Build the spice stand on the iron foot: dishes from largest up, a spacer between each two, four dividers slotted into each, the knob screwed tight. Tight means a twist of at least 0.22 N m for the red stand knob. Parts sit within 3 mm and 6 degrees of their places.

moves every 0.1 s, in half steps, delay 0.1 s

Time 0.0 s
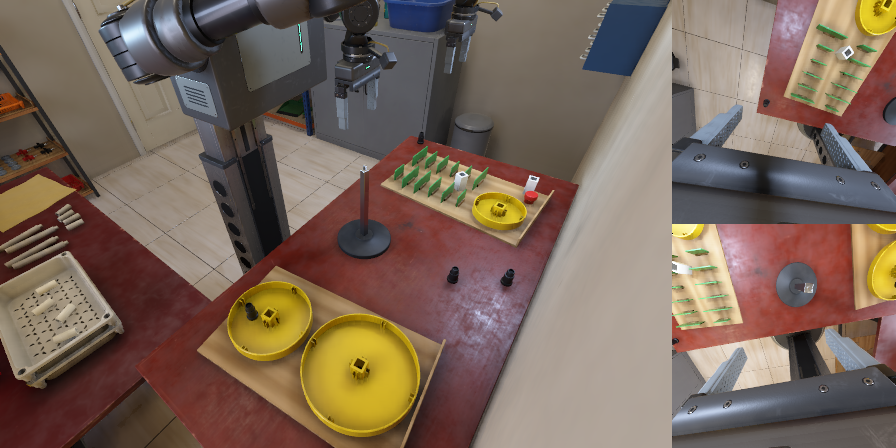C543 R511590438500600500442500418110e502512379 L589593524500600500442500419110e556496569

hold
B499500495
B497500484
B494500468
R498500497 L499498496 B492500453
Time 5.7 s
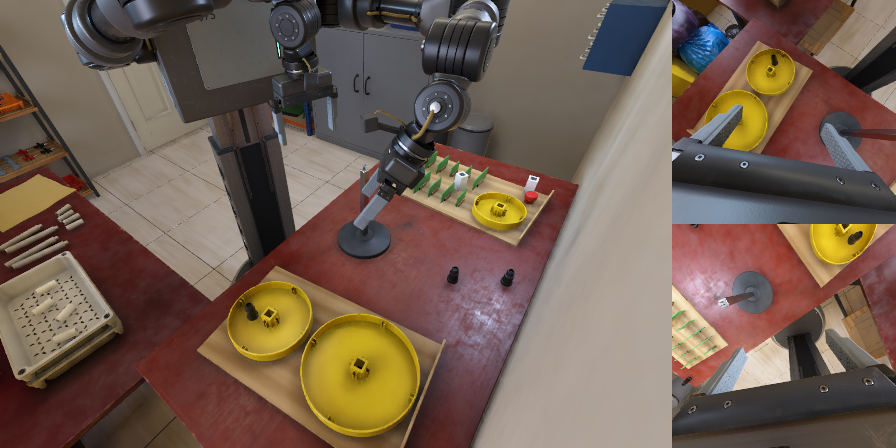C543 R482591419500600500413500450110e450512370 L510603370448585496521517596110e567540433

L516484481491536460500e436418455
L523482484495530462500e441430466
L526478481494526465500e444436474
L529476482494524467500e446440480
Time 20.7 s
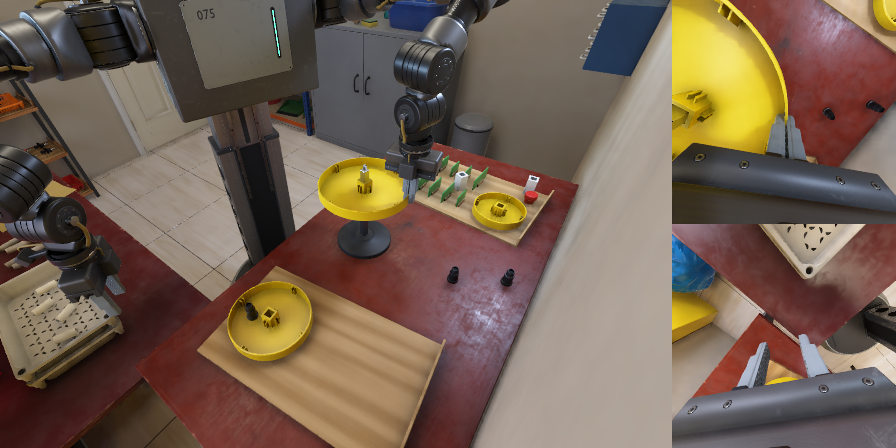C543 R388637345500600500471500596042e335539352 L539629405500600500588500452001e572523442

L500576500e500572490
L501576502e500562493
Re498500501 L501576502e493560490
L500574500e493568493
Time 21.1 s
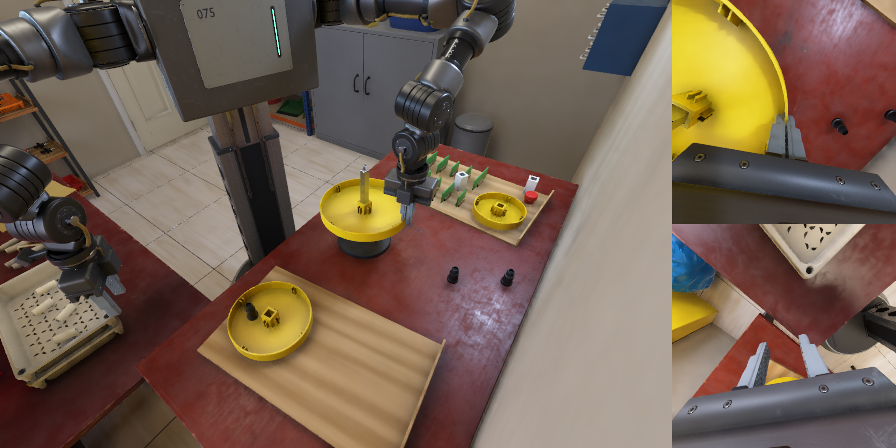C543 R388637345500600500471500596042e335538352 L539646405500600500588500452001e572537440

L499570498e497572502
L500560500e494564502
L500548500
L499530498
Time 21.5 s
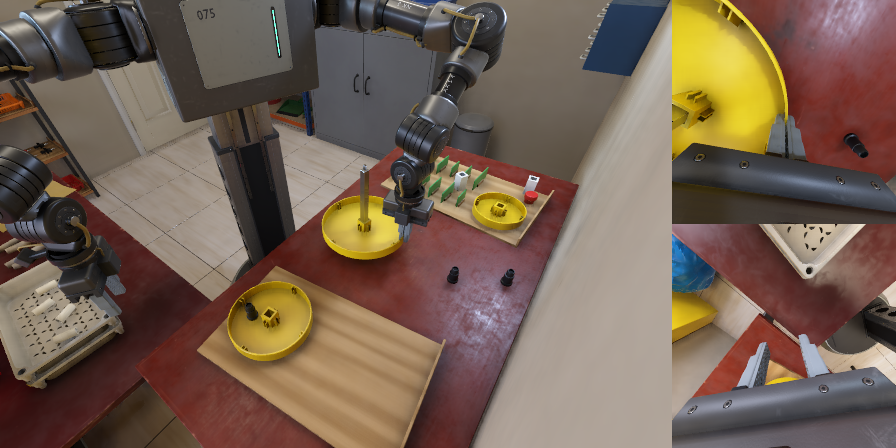C543 R388637345500600500471500596042e335539352 L539661405500600501588500452001e571551439

R500500500 L500518500500500500517
L500506500
L500502500
hold
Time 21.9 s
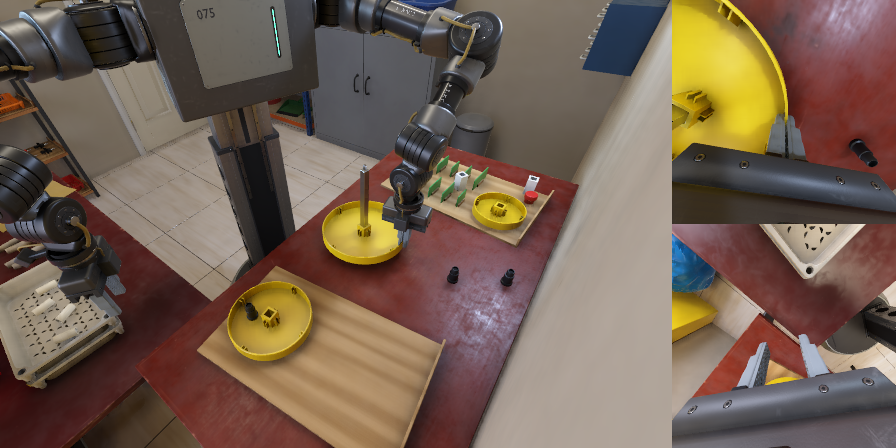C543 R388637345500600500471500596042e335539352 L539664405501600501588500452001e570555439

hold
hold
hold
hold
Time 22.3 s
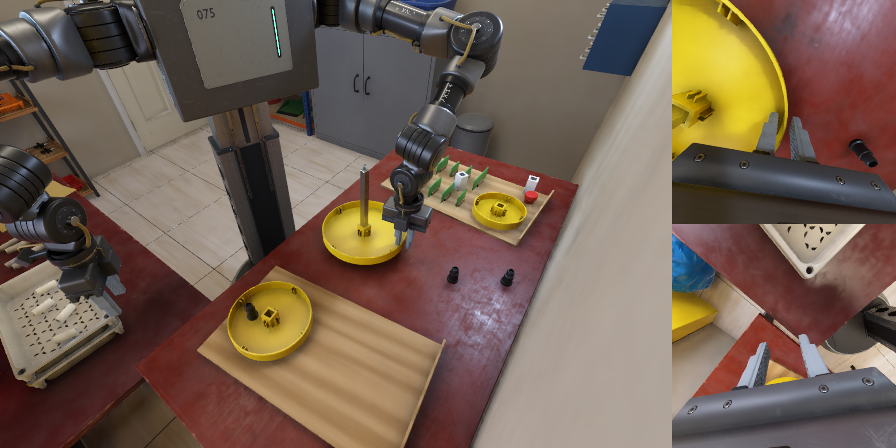C543 R388637345500600500471500596042e335539352 L539664405500600501588500452018e570555439

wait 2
L500486500
L501470502
L503456508
L506452518500502500504
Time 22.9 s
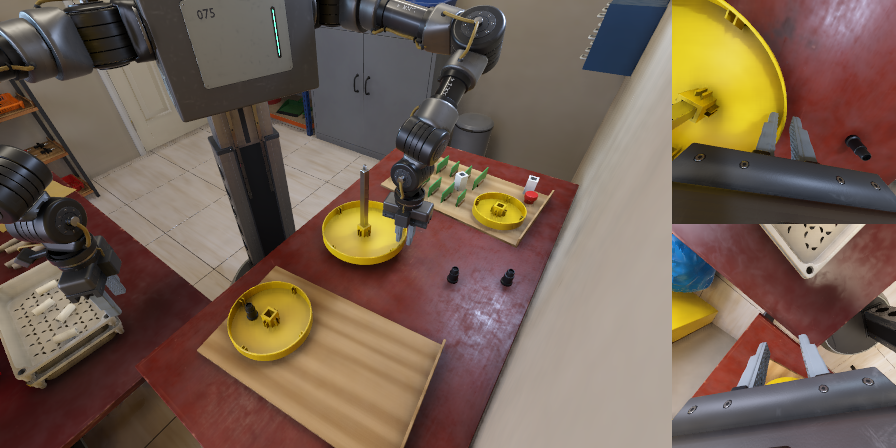C543 R388637345500600500471500596042e335539352 L539660405500600501588500452018e571553439

L516464545500504500500
L526480573500506500500
L534494591500510500500
L537500599500512500500
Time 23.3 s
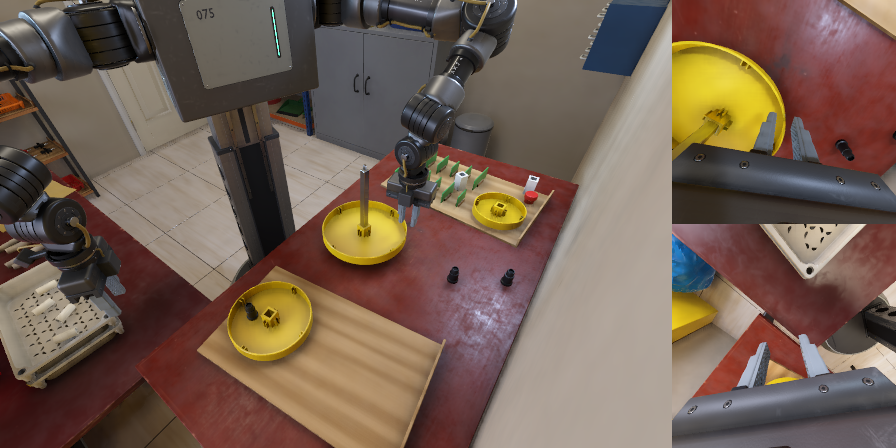C543 R388637345500600500471500596042e335539352 L543653417501600500586499449022e578547447

L536502605501510502500e548512604
L536500605501510502500
L538500603500510500500
L538502603500512500500e528512623
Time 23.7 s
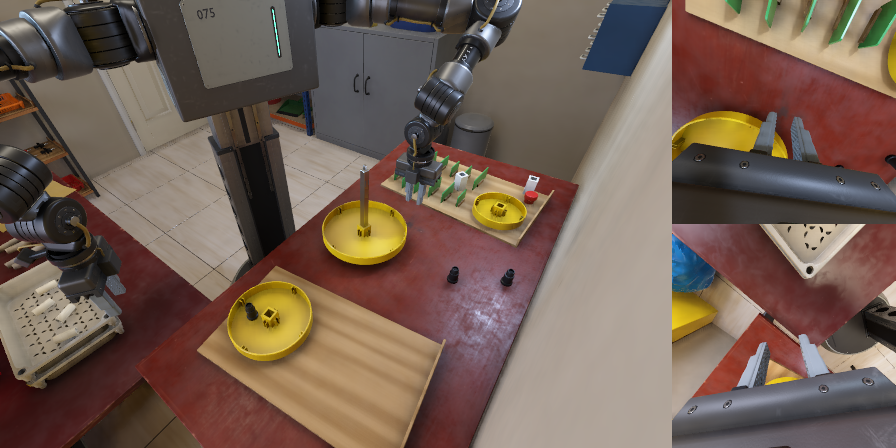C543 R389637345500600500471500596042e335539352 L551653439500600500581500442022e588548469

L534500601500512500500e518514628
L536496600500510500500e510500626
L533494590500508500500e505488615
L527496574500508500500
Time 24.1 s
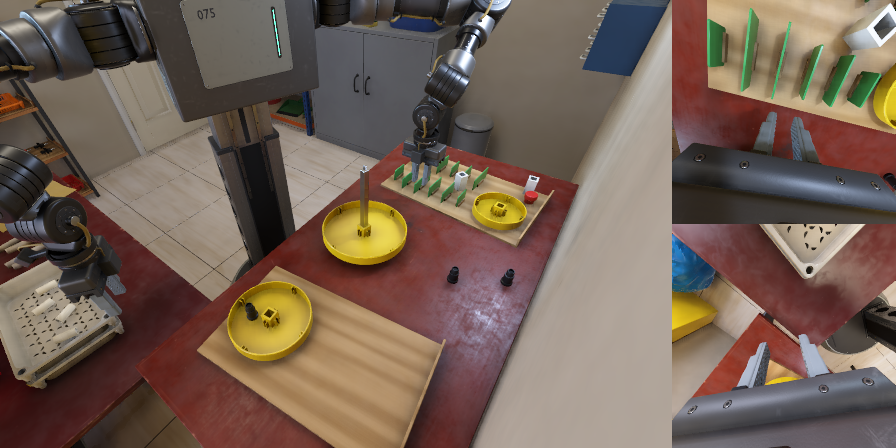C543 R389637345500600500471500596042e335539352 L558653461500600500576500435022e592549496

L516504550
L509510526
L504508509
hold
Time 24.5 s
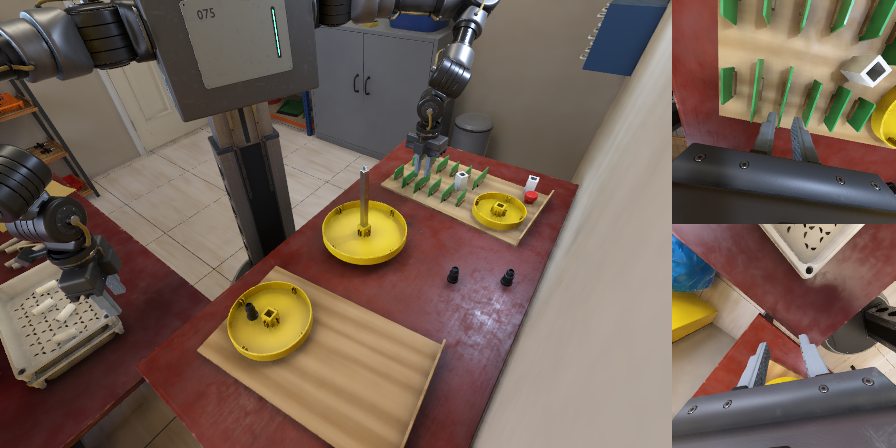C543 R388637345500600500471500596042e335539352 L562654471500600500574500433022e591548511

L500500500
R500500500 L500500503
hold
L500500500500502500500
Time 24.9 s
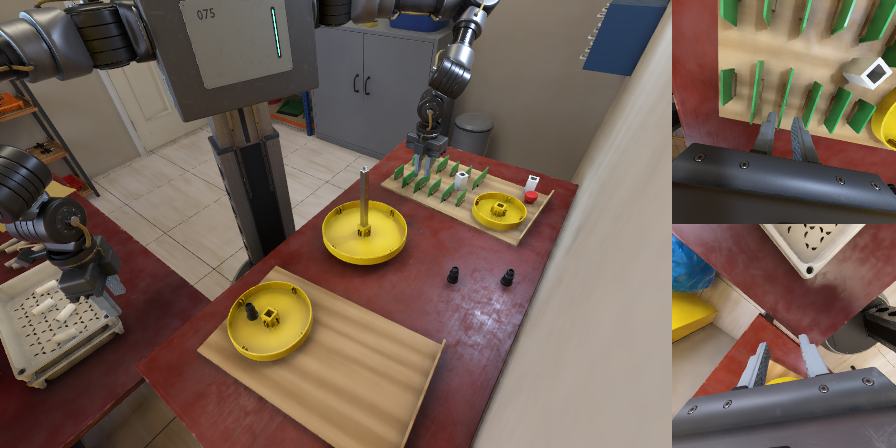C543 R389637345500600500471500596042e335539352 L562654471500600500574500433022e591548512

hold
hold
L497508500
L496520501
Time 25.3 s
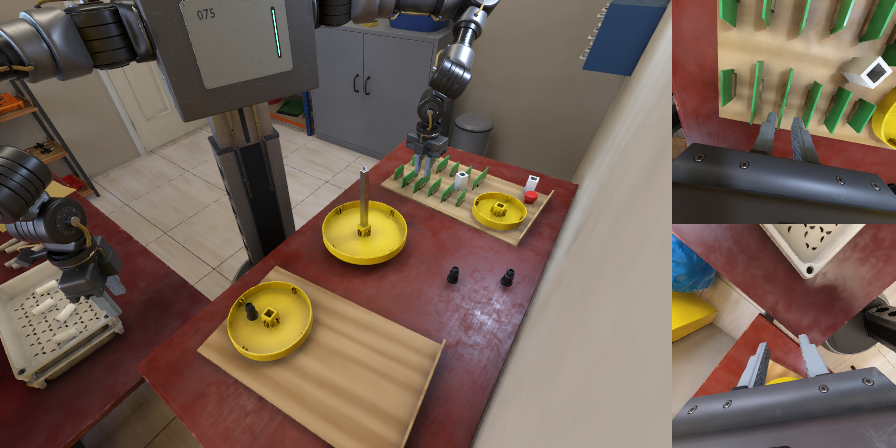C543 R389637345500600500471500596042e336539352 L562654471500600500574500433022e591548512

L496534501
L498542501
L500536500
L500522500
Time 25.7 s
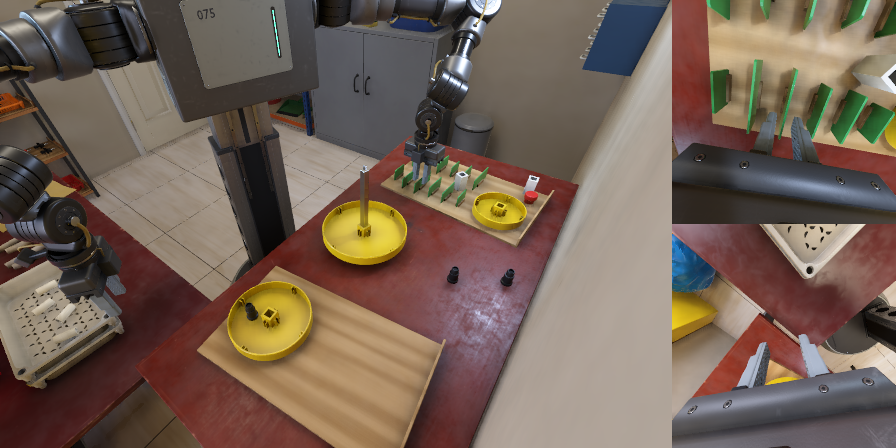C543 R389637345500600500471500596042e336539352 L561662471500600500574500432022e591552509

L500510500
hold
hold
L500500500500500500478
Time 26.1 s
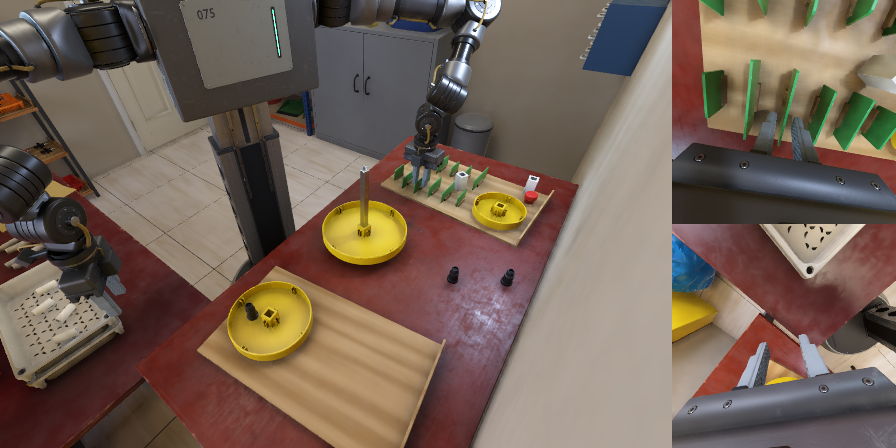C543 R389637345500600500471500596042e336539352 L561664471500600500574500432022e591554508

hold
hold
hold
hold
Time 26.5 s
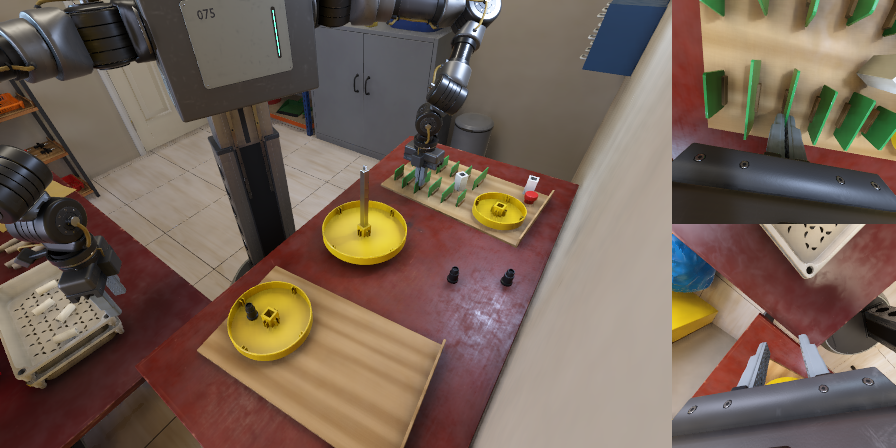C543 R389637345500600500471500596042e336539352 L561664471500600500574500433002e591554508

hold
L500486500
L499470498
L489458495500502500500
L473452487
